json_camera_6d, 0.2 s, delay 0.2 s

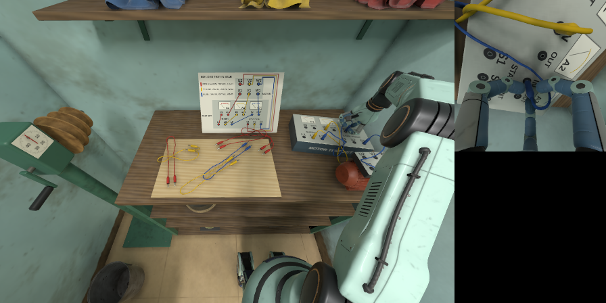R 588 -115 737, 4 43 90, 18 -89 41, 21, tips 0 -18 132, 17 9 133, -17 10 133. Base. Camera 1521, 0 -60 -80
{"arm": {"position": [0.588, -0.115, 0.737], "rotation": [-0.983, -0.142, 0.116, 0.177, -0.893, 0.413], "gripper": 0.021, "thumb": [0.000, -0.018, 0.132], "index": [0.017, 0.009, 0.133], "middle": [-0.017, 0.010, 0.133]}, "base": [0.000, 0.000, 0.000]}

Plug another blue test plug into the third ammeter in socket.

{"arm": {"position": [0.588, -0.115, 0.737], "rotation": [-0.983, -0.144, 0.112, 0.178, -0.892, 0.416], "gripper": 0.012, "thumb": [0.000, -0.013, 0.133], "index": [0.012, 0.007, 0.133], "middle": [-0.012, 0.007, 0.133]}, "base": [0.000, 0.000, 0.000]}
